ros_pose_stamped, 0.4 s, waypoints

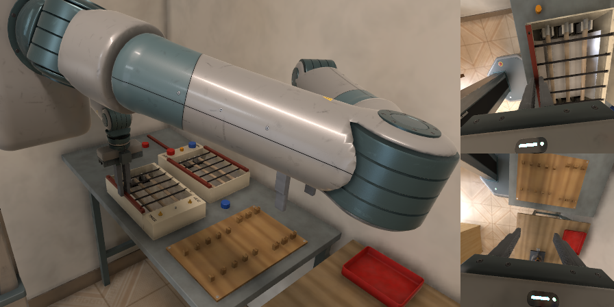R 444 -381 300, 0 0 -100, 100 0 0, 88. L 300 193 66, 0 0 -100, 100 0 0, 11. Base. Camera -103 -767 725, 60 66 -45, 76 -65 5
right_pose: {position: {x: 0.4439, y: -0.3812, z: 0.3003}, orientation: {x: 0.708, y: 0.706, z: 0.000, w: 0.000}}
right_gripper: {position: 0.0881}
left_pose: {position: {x: 0.3002, y: 0.1934, z: 0.0665}, orientation: {x: -0.707, y: -0.707, z: 0.000, w: 0.001}}
left_gripper: {position: 0.0107}
base: {forward: 0.0000, left: 0.0000, turn_left: 0.000}

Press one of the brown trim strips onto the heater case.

right_pose: {position: {x: 0.4439, y: -0.3813, z: 0.3003}, orientation: {x: 0.708, y: 0.706, z: 0.000, w: 0.000}}
left_pose: {position: {x: 0.2998, y: 0.1935, z: 0.0567}, orientation: {x: -0.707, y: -0.707, z: 0.001, w: 0.001}}
left_gripper: {position: 0.0000}
base: {forward: 0.0000, left: 0.0001, turn_left: 0.000}
